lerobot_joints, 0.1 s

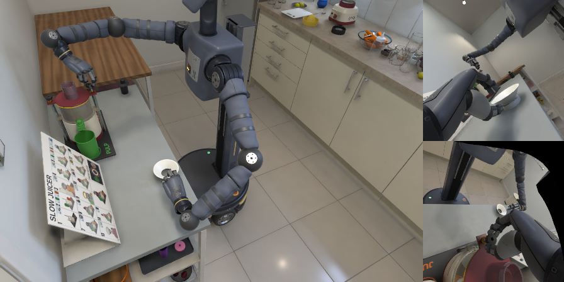R joints 95 26 -87 55 130 -104 -99, 565 -145 1032, -1 5 -100, -71 70 4, 18, tips 15 28 124, 23 61 126, 6 62 125, -10 43 55, -22 42 51. L joints 5 57 -22 67 150 -98 -115, 364 340 803, 0 -81 -59, 0 59 -81, 30, tips 15 -24 124, 23 -69 126, 6 -69 125, -10 -40 66, -21 -39 60. Torso joints 654. Base. Camera 560 1032 1718, -34 -63 -69, -90 44 4
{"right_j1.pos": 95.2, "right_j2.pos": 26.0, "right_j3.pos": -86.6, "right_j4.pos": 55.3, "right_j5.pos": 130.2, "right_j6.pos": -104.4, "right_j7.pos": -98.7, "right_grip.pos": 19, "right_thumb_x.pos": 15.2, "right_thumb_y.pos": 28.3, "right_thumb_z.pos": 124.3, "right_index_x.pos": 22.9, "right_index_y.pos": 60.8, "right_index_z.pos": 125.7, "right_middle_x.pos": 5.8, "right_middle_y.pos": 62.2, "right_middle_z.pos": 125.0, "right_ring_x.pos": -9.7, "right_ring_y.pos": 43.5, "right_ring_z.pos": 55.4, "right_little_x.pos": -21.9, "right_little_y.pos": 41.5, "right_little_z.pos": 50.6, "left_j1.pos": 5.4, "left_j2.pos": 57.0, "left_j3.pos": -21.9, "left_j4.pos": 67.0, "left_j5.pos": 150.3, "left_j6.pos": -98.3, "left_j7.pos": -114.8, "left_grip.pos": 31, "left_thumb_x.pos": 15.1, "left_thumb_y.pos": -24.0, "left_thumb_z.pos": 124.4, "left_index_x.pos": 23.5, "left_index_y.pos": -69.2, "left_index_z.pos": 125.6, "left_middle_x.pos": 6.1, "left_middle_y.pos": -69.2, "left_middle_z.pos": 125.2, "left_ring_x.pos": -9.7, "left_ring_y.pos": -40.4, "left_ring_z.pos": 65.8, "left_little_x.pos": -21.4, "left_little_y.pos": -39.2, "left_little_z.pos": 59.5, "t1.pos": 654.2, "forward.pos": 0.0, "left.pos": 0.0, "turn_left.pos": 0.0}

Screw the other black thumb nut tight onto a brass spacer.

{"right_j1.pos": 94.9, "right_j2.pos": 26.0, "right_j3.pos": -86.5, "right_j4.pos": 55.2, "right_j5.pos": 129.9, "right_j6.pos": -104.3, "right_j7.pos": -99.5, "right_grip.pos": 3, "right_thumb_x.pos": 17.3, "right_thumb_y.pos": 45.8, "right_thumb_z.pos": 119.4, "right_index_x.pos": 20.8, "right_index_y.pos": 47.2, "right_index_z.pos": 121.0, "right_middle_x.pos": 5.8, "right_middle_y.pos": 57.5, "right_middle_z.pos": 123.2, "right_ring_x.pos": -9.8, "right_ring_y.pos": 43.7, "right_ring_z.pos": 55.2, "right_little_x.pos": -21.5, "right_little_y.pos": 41.5, "right_little_z.pos": 50.7, "left_j1.pos": 5.5, "left_j2.pos": 57.0, "left_j3.pos": -21.9, "left_j4.pos": 66.9, "left_j5.pos": 150.2, "left_j6.pos": -98.3, "left_j7.pos": -114.8, "left_grip.pos": 31, "left_thumb_x.pos": 15.1, "left_thumb_y.pos": -24.1, "left_thumb_z.pos": 123.9, "left_index_x.pos": 23.5, "left_index_y.pos": -69.2, "left_index_z.pos": 125.6, "left_middle_x.pos": 5.9, "left_middle_y.pos": -69.6, "left_middle_z.pos": 125.4, "left_ring_x.pos": -9.7, "left_ring_y.pos": -40.5, "left_ring_z.pos": 65.9, "left_little_x.pos": -21.1, "left_little_y.pos": -38.9, "left_little_z.pos": 60.3, "t1.pos": 654.2, "forward.pos": -0.1, "left.pos": 0.0, "turn_left.pos": 0.0}
